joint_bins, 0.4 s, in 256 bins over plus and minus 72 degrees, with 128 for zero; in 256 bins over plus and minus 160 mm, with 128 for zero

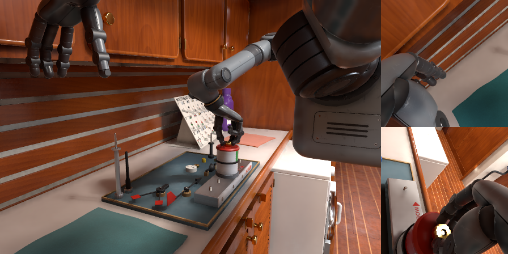R joints 89 67 -92 131 108 -104 -151, 387 -202 164, 1 0 -100, -61 -79 -1, 17, tips 17 32 123, 25 66 124, 6 65 124, -13 40 63. L joints 60 139 -39 141 114 -53 35, 427 335 397, 1 0 -100, -100 0 -1, 96, tips 17 13 122, 29 -106 123, 6 -107 125, -18 -107 121. Torso joints 764. Base. Camera 48 630 390, 49 -85 -20, -87 -50 -1

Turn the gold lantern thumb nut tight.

126 141 130 113 161 152 181 6 127 120 132 129 131 129 128 131 130 128 128 125 129 129 128 128 129 128 127 255 128 128 128 128 128 128 128 128 128 128 128 128 127 128 128 128
